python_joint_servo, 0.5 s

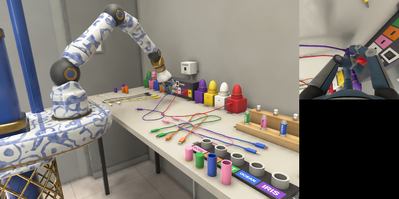R joints -12 43 5 90 -19 27 27, 654 142 57, 38 1 -93, 92 7 37, 20, tips 0 28 102, 13 1 144, -13 1 145. Torso joints 553. Base. Camera -71 -895 360, 47 84 -26, 86 -50 -7
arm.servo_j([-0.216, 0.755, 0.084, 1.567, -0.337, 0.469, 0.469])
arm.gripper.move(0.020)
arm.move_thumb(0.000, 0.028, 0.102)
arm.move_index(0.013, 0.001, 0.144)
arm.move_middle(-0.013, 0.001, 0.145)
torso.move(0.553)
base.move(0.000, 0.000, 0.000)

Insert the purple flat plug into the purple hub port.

arm.servo_j([-0.229, 0.853, 0.069, 1.392, -0.360, 0.539, 0.541])
arm.gripper.move(0.006)
arm.move_index(-0.006, 0.000, 0.135)
arm.move_middle(0.005, 0.000, 0.135)
